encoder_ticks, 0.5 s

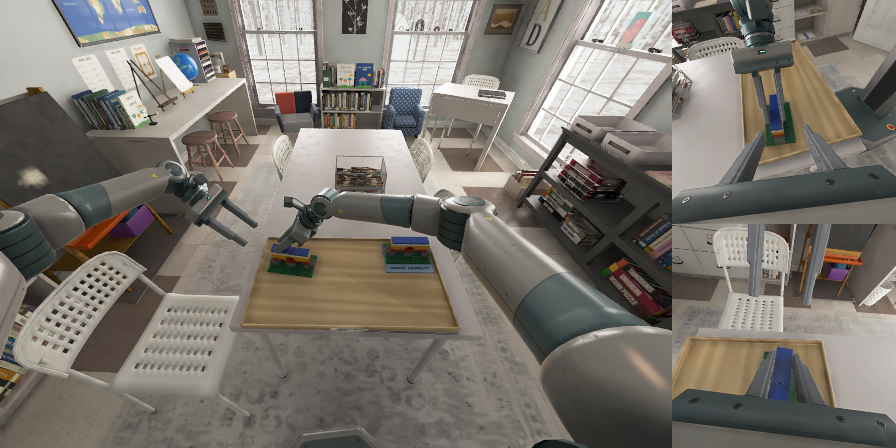R joints 73 14 -92 75 -92 42 -20, 698 133 104, 15 62 -77, 97 -23 0, 31. L joints 81 39 -95 61 -46 75 -94, 696 220 172, -17 -67 -72, -97 25 0, 70. Torso joints 717. Base. Camera 140 -6 712, 73 -7 -68, -9 -100 0
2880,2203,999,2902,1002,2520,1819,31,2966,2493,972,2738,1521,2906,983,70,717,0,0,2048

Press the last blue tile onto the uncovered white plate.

2861,2196,999,2878,1005,2511,1795,0,2965,2489,972,2728,1523,2910,979,70,716,0,0,2048
